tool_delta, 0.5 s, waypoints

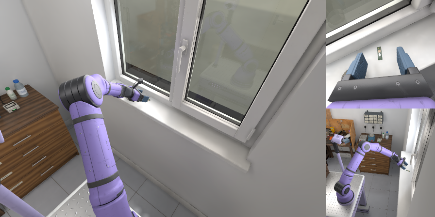R -85 717 873, 67 56 49, 59 0 -81, 68. Camera 1816, 4 69 73, 100 -6 0

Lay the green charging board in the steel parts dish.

R496489555500500500461
